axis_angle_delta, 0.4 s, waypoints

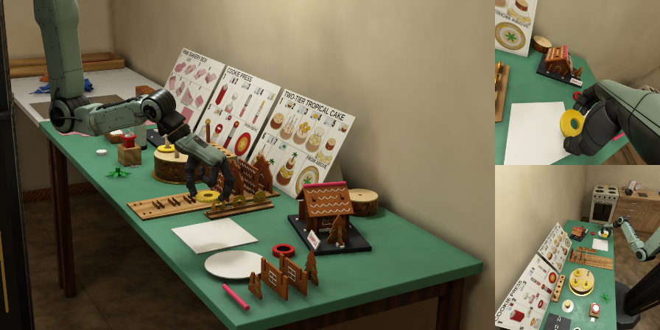R 428 -321 143, 0 -1 -100, 88 -47 1, 60, tips 19 15 149, 31 94 150, 8 94 150, -13 50 69. Base. Camera 53 -2196 855, 23 92 -32, 97 -25 0

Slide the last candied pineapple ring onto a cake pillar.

position: 2.2 8.7 3.9; rotation: 0.23 0.04 -0.97 1.9; gripper: 4.5; thumb: 0.1 1.0 -0.1; index: 0.0 -0.5 0.0; middle: 0.1 -0.5 -0.1; ring: 0.0 0.1 -0.2
